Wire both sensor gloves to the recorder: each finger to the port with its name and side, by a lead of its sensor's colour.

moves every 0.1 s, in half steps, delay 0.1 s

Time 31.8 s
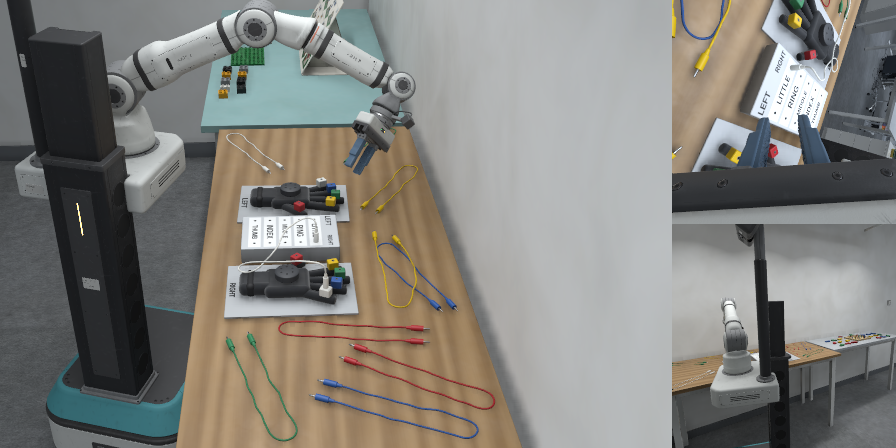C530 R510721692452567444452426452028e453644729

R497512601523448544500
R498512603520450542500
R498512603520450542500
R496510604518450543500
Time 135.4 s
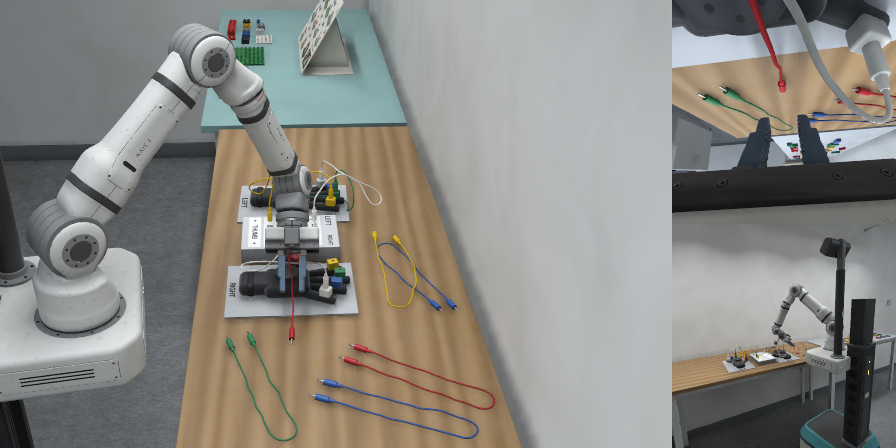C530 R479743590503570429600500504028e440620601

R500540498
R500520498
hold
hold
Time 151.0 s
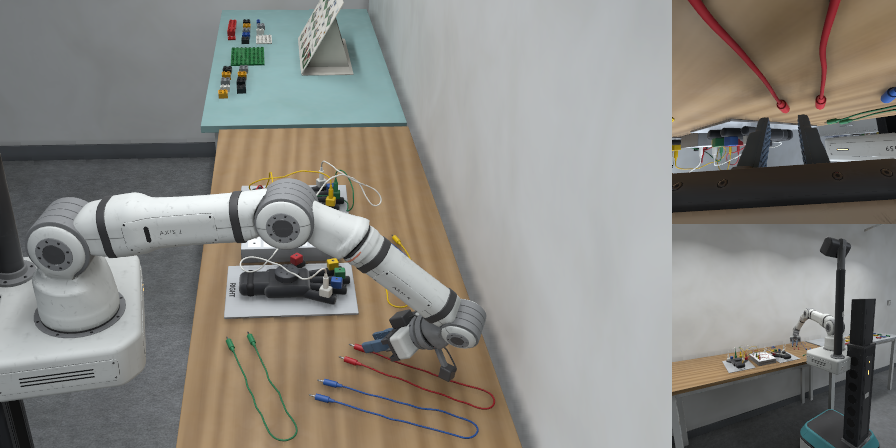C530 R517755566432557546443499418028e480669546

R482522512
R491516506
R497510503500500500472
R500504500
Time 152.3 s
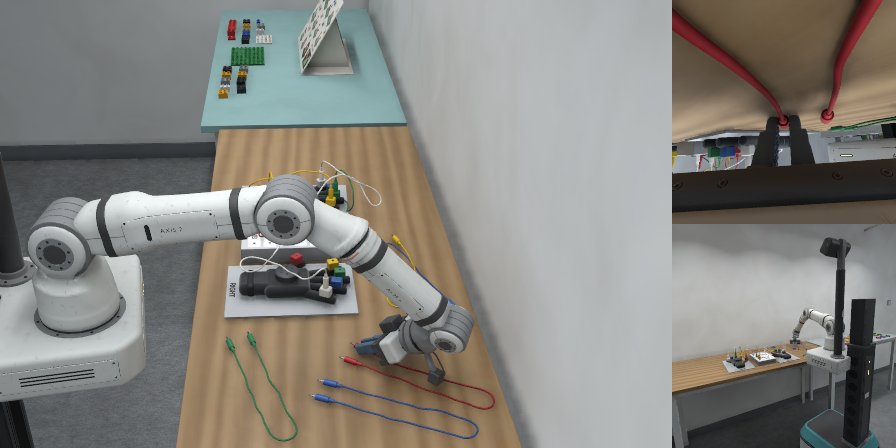C530 R514758568433557547442499418010e480667547

R498398500
R495382505496500499500
R489378515487498497500
R478392530467496491500
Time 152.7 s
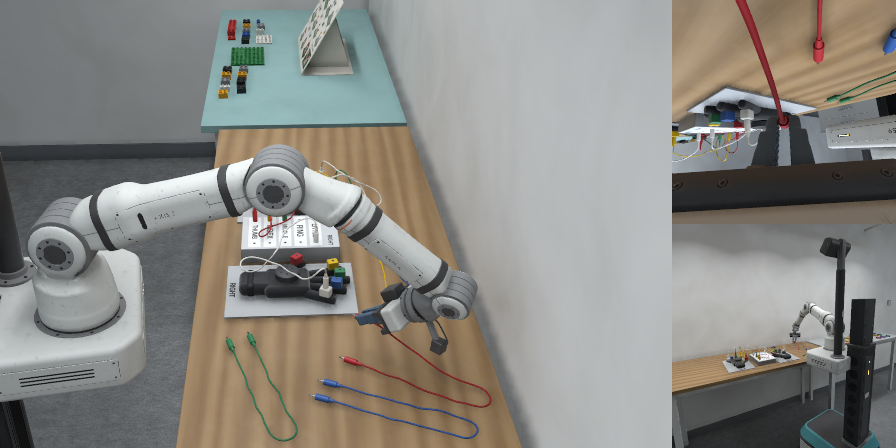C530 R514738569433558546442498418010e475652548

R469414544447494486500
R460438559438492482500
R456460566435490478500
R454478568438490473500
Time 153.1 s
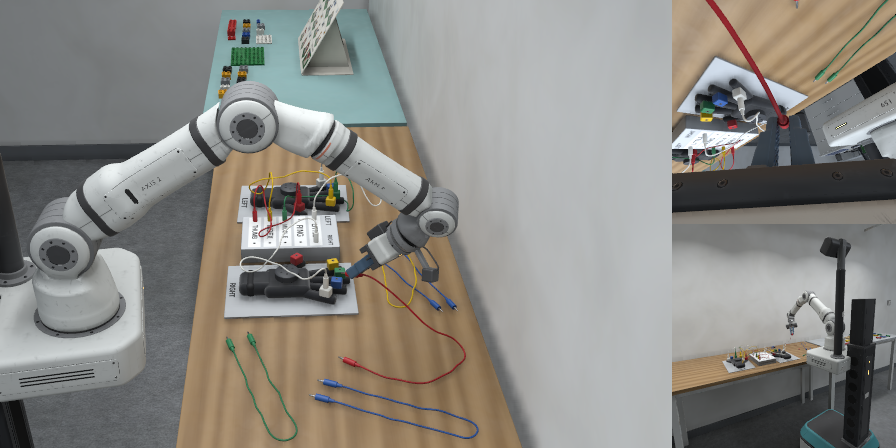C530 R508719578438576520444476421010e463629561

R455488572441488467500
R457492572445488459500
R460494575452486452500
R461494577462484445500
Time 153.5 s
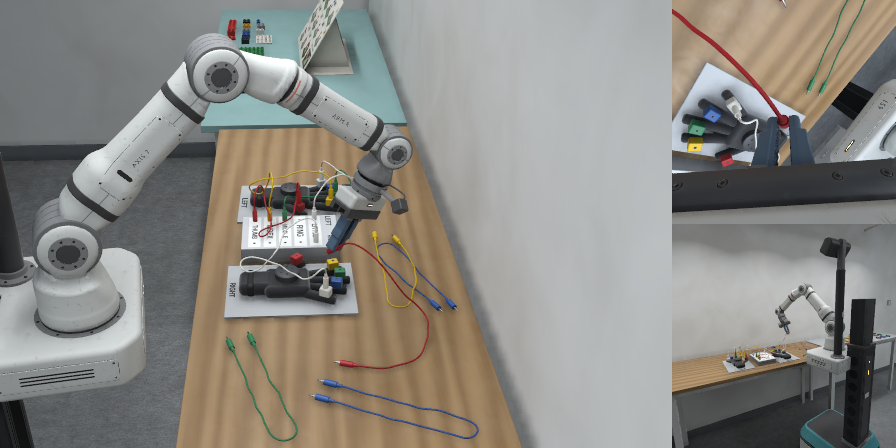C530 R499715593458588478442456432010e448616579

R460492581472482441500
R459490588484480440500
R458492594494478440500
R457504598503476444500
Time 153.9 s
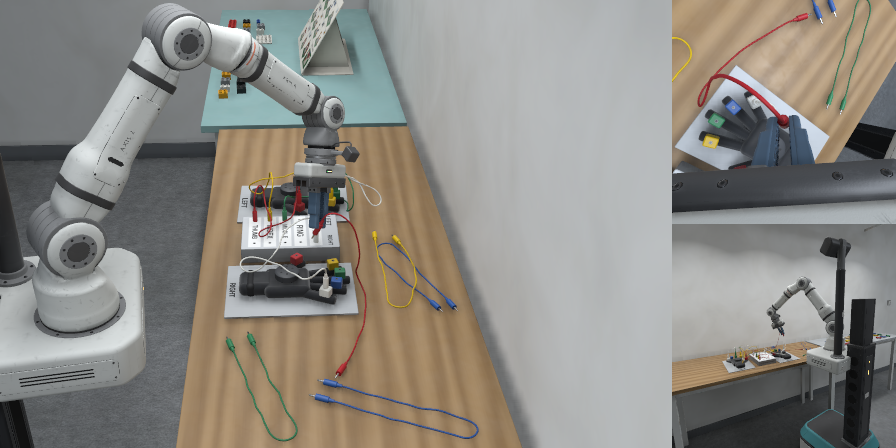C530 R491714611502589455434467432010e429607591

R454520601509474453500
R458554592512476464500
R465586572511480477500
R481596541506488488500
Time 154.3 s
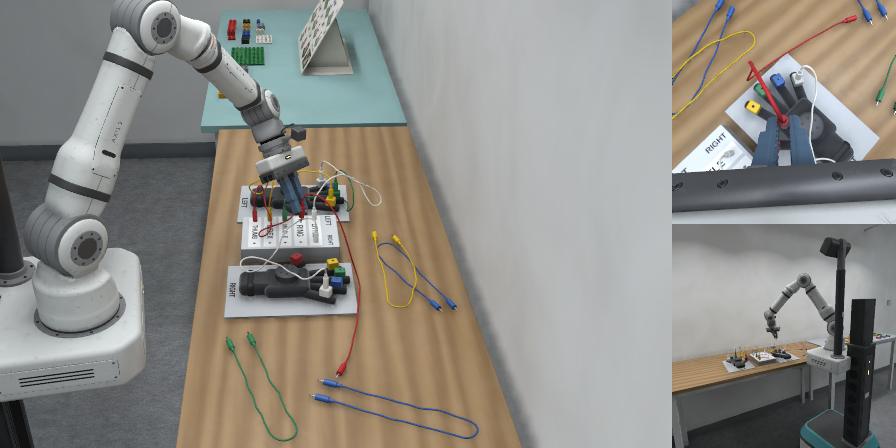C530 R482718632541583463441493420010e417606601

R493588516
R499566502
R500544500
R500522500
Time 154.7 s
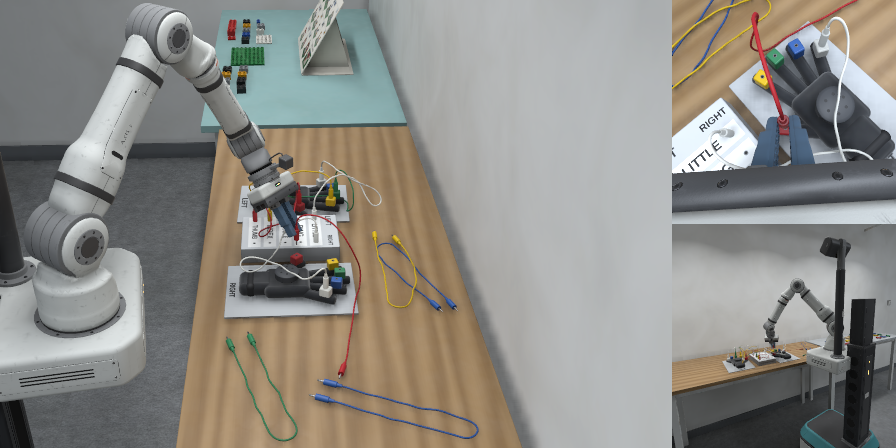C530 R479737638548581467445498416010e420614612

R500508498
R500500498
hold
hold
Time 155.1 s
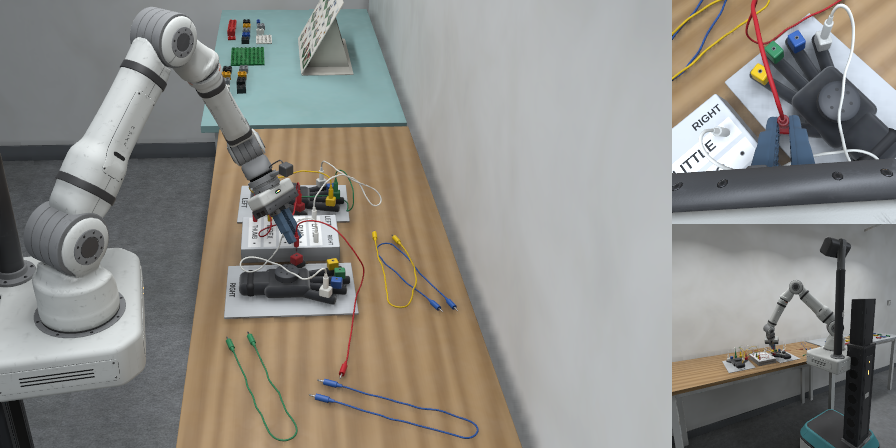C530 R479740638548582467445498416010e421616613

hold
R501502498
R503506497
R503510497
R502510500
R500510500
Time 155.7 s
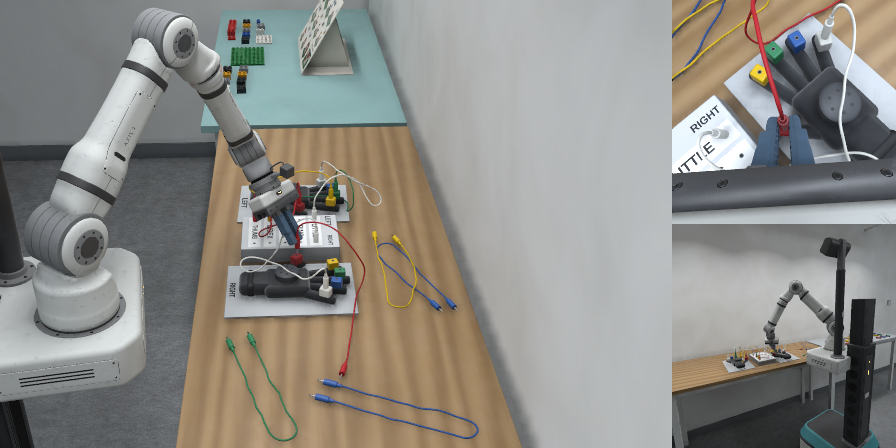C530 R480741638547582467445498416010e422617613

R498510500
R498510500
R500512500
R500516500
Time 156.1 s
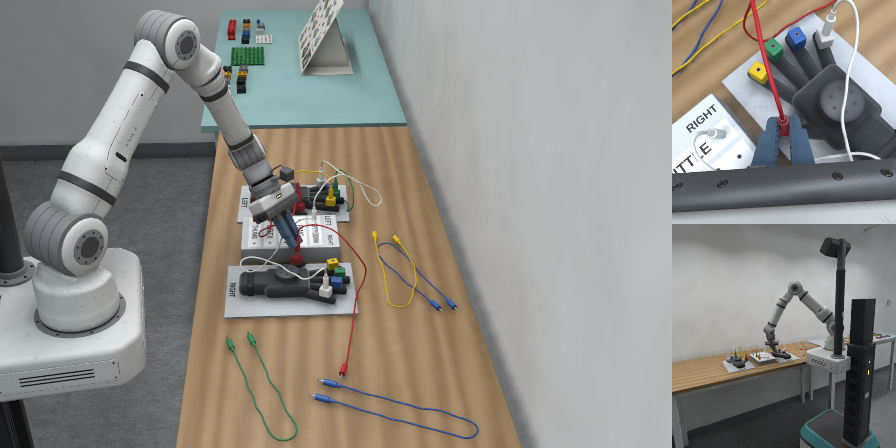C530 R480743638548581467445498416010e422618614

R500520500
R500526500
R502530500
R502502501500500500500
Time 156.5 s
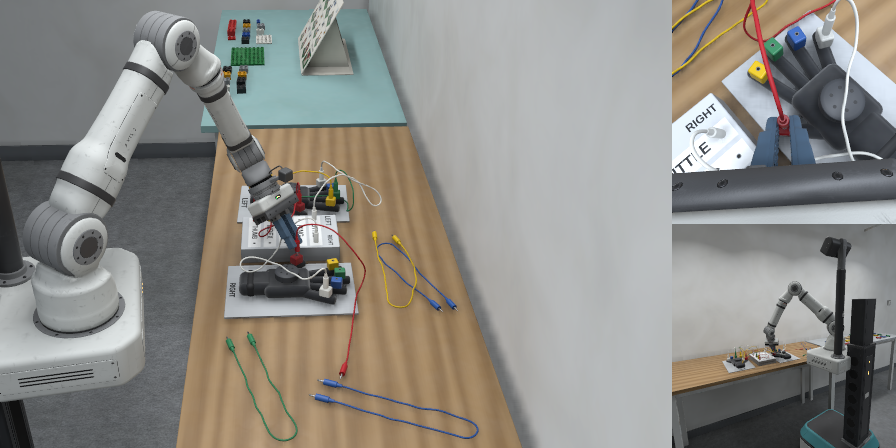C530 R479743638549581466445499417011e422619615

R502498500500500502500
hold
hold
hold
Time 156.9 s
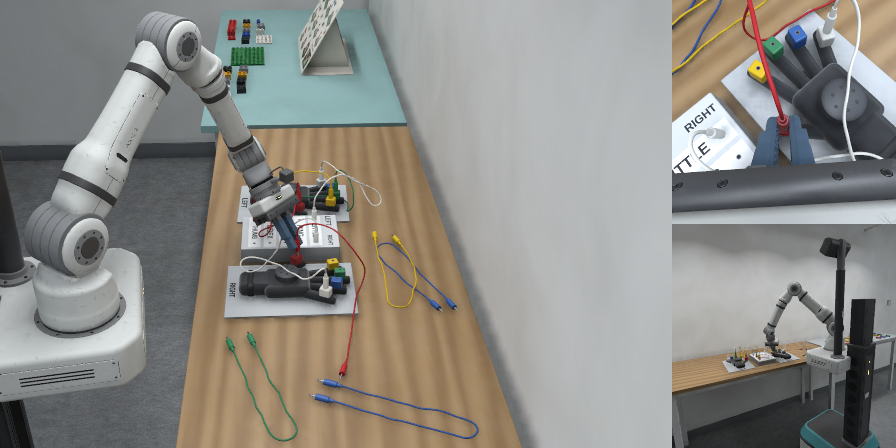C530 R480744638548581467445498417010e422619615

hold
R500496500502498501500
R500492500
R500490500500500500500
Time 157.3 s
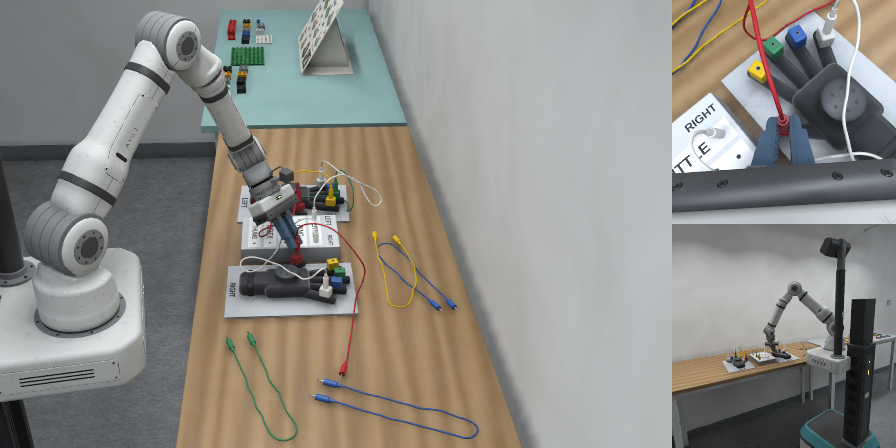C530 R480743638548581467445499416010e422618615

R500492500
hold
hold
hold
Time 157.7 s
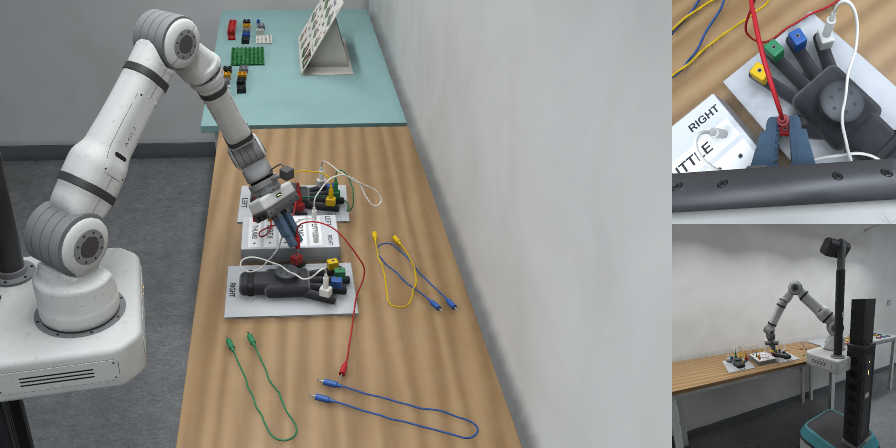C530 R480742638548581467445499416010e422617614

R498500500
R495500503
R493502504
R495506503
R498510500
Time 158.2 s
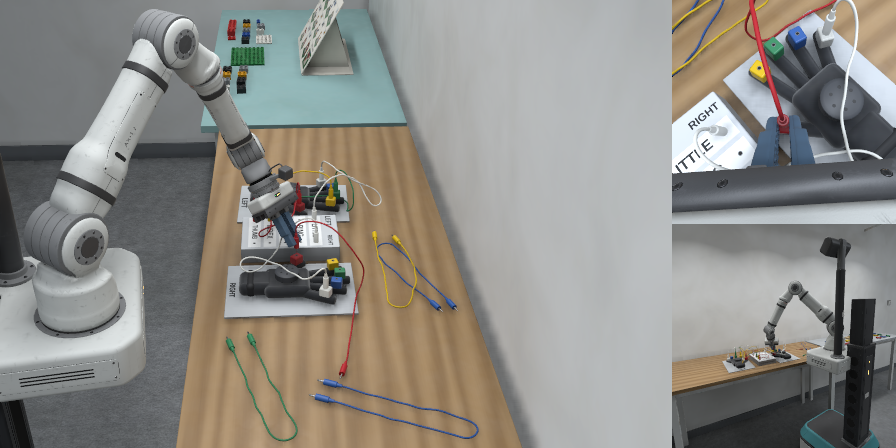C530 R479742639548581467445499416010e421617614

R500512500
R500512500
R500512500
R498514500
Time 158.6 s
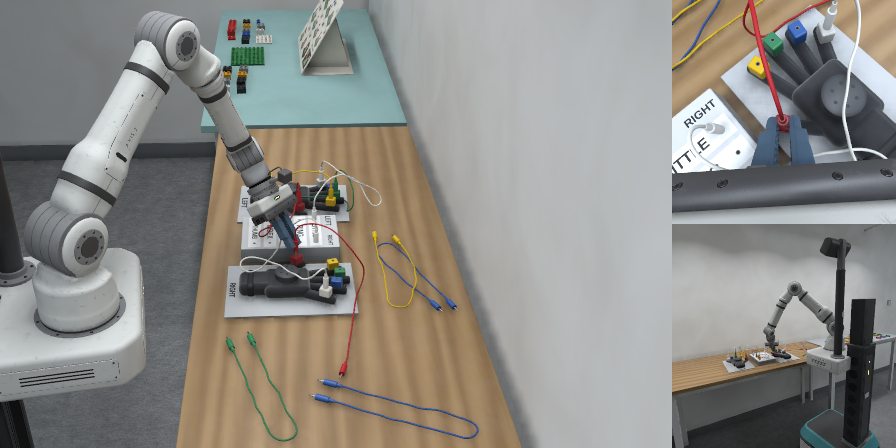C530 R479744639548581467445499416010e422619616

R498514500
R498514500
R498516500
R498520500
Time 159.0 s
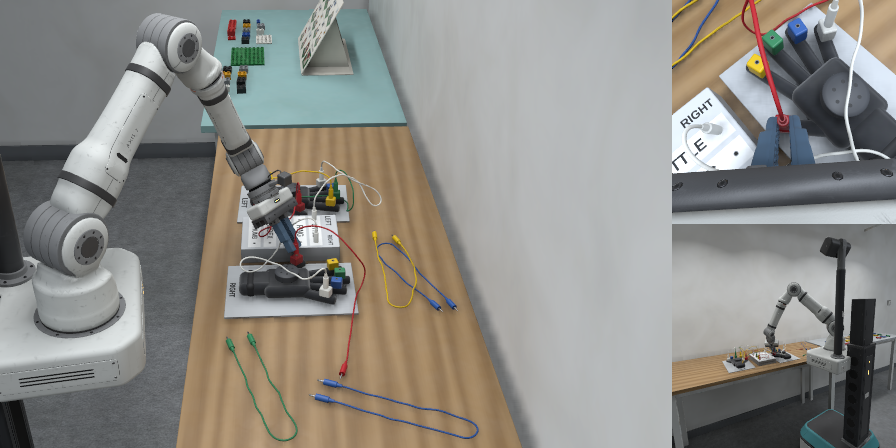C530 R479746639549581467445499416010e423620617

R498522500
R498526500
R498526500
R500500502500500502500
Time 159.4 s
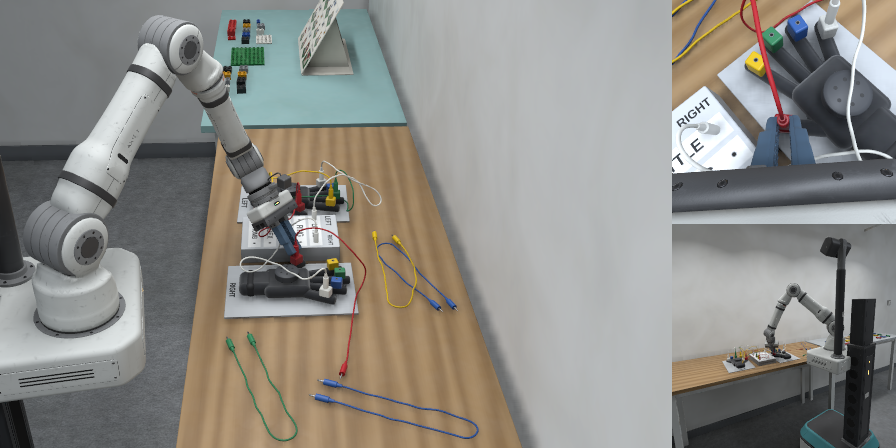C530 R479748638549580467445499416010e423621618

R499500502
hold
hold
hold
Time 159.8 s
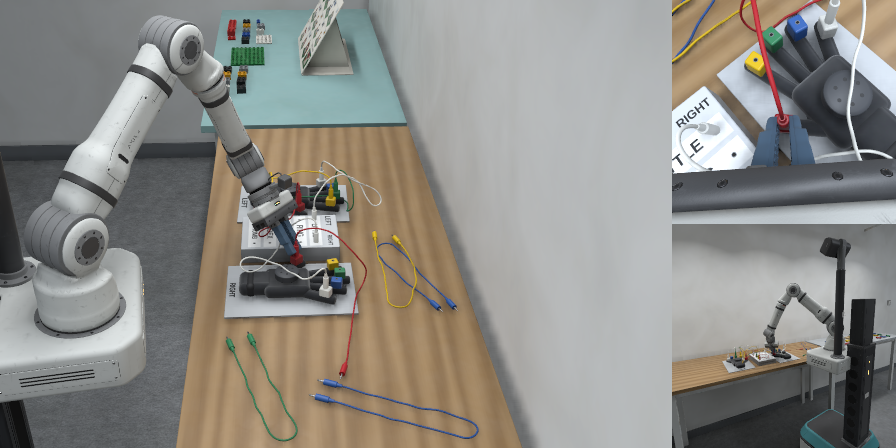C530 R479748638549580466445499416010e423621617

hold
R500500500500500500500
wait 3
R500500500500500500518
R498500500500500502500
hold
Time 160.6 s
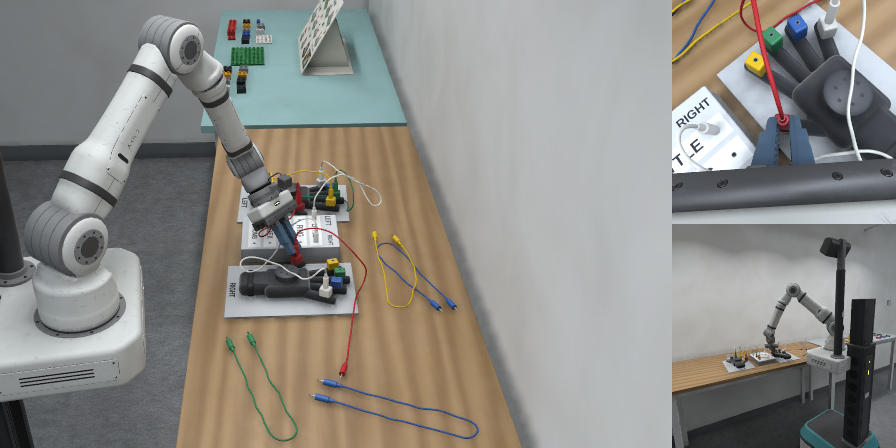C530 R479748638549581466445498416010e423621617

R498500500502500501500
hold
hold
R498498500
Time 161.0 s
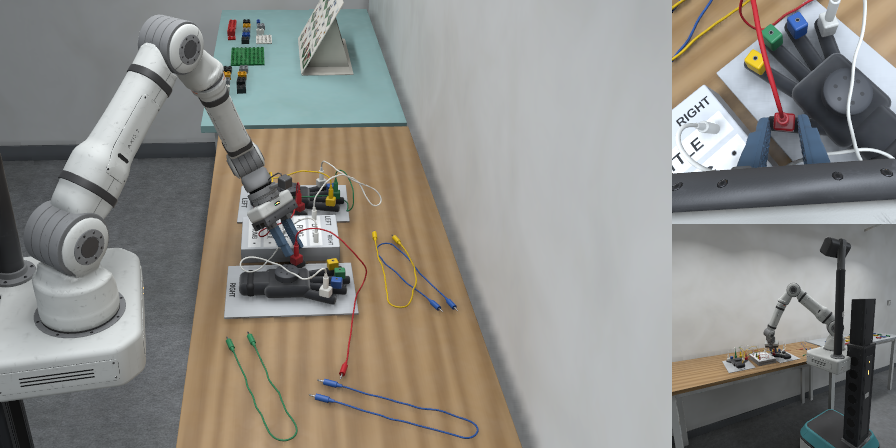C530 R479748639548581467445499416028e423621617

R491484506
R480466513
R466442522
R455422527498498500500
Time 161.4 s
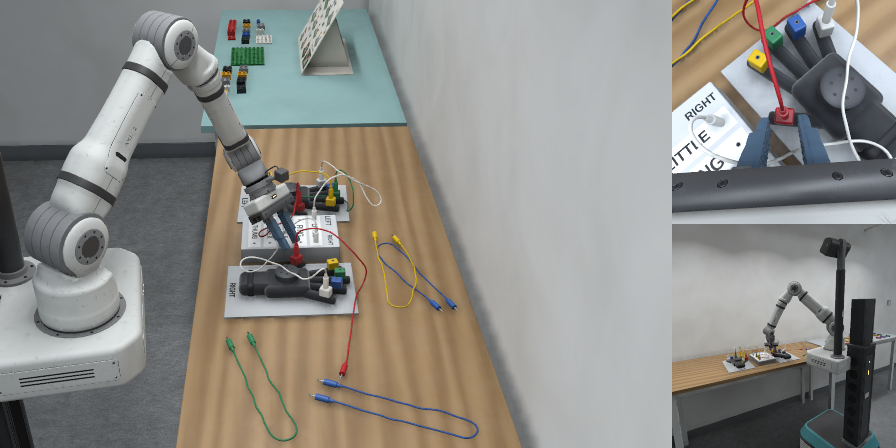C530 R476743641548581467445499416028e421618616

R457402516493484504500
R467394498483466508500
R496412458470460513500
R529444421459464520500
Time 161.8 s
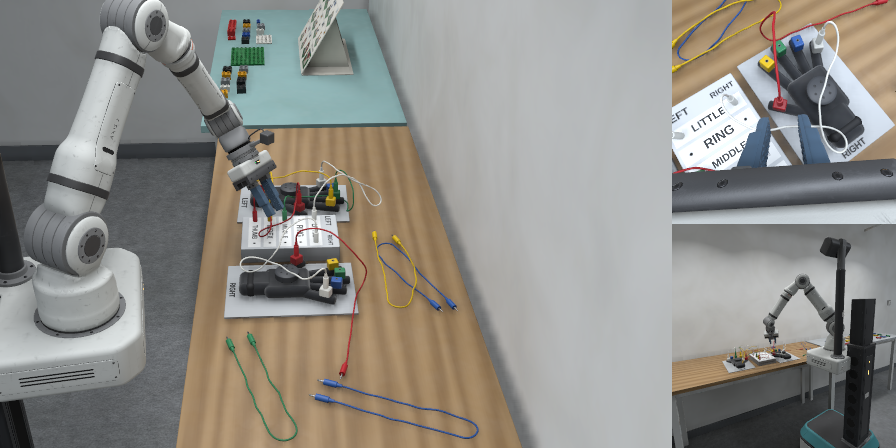C530 R468722642550581469460489409028e410607607

R550474406453466527500
R554492405448466533500
R550498408449468537500
R549500412452468542500
